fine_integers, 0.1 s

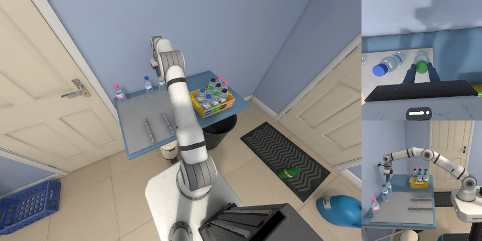R 783 -173 174, 14 -1 -99, -6 -100 0, 30. Base. Camera -12 113 692, 52 -30 -80, -50 -86 0
78258,-17316,17420,31263,-983,2246,3036,0,0,0

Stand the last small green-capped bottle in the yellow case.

78289,-17316,18683,31268,-985,2226,1850,0,-2,0
